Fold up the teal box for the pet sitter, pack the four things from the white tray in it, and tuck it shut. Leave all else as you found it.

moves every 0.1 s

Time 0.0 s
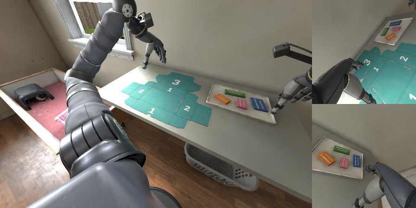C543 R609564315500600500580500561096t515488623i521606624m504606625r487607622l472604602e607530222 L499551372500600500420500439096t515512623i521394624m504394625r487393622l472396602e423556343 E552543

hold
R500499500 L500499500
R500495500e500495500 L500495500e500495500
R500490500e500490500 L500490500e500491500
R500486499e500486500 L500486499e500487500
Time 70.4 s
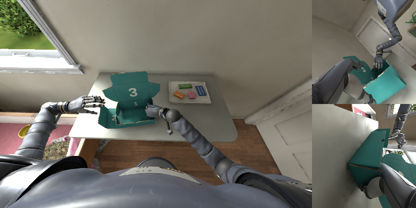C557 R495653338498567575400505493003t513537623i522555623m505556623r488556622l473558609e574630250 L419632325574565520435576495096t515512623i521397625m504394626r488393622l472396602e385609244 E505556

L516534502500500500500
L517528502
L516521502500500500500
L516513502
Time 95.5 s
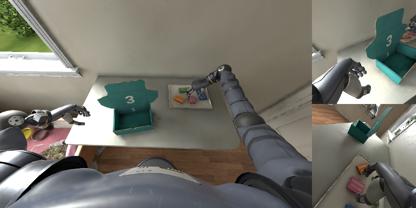C557 R567645361498600500400498499059t515511624i523585626m507584625r490540566l479539559e592599287 L408624307540592495488500401034t515478624i521429626m504429625r488428622l473426609e393610213 E505556

hold
Re505497499
Re511492499
R500499500e513489500
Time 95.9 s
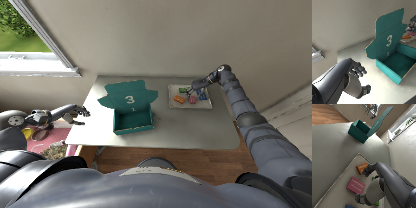C557 R567645361498600500400498499060t515509624i523585626m507584625r490540566l479539559e595597287 L408624307540592495488500401034t515478624i521429626m504429625r488428622l473426609e393610213 E505556

R500499500m499500500e512489500
Re512488500
Re511488500
hold
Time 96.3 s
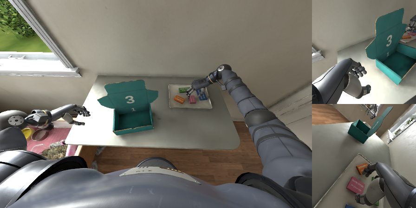C557 R567645361498600500400498499060t515509624i523585626m506584625r490540566l479539559e600592287 L408624307540592495488500401034t515478624i521429626m504429625r488428622l473426609e393610213 E505556

hold
hold
R500512500
R500522500
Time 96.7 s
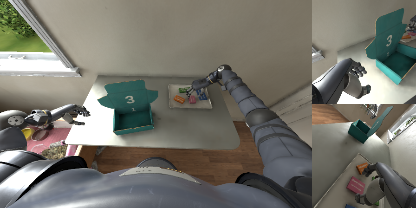C557 R567647361498600500400498499060t515509624i523585626m506584625r490540566l479539559e599592288 L408624307540592495488500401034t515478624i521429626m504429625r488428622l473426609e393610213 E505556

R500522500
R500517500
R500512500
R501507500
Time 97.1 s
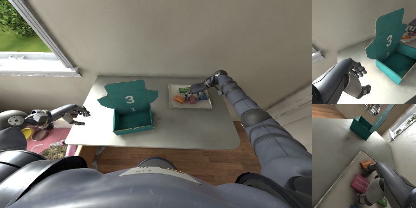C557 R567655361498600500400498499060t515509624i523585626m506584625r490540566l479539559e596594288 L408624307540592495488500401034t515478624i521429626m504429625r488428622l473426609e393610213 E505556

hold
hold
hold
Rt500506500i500496500m500495500
hold
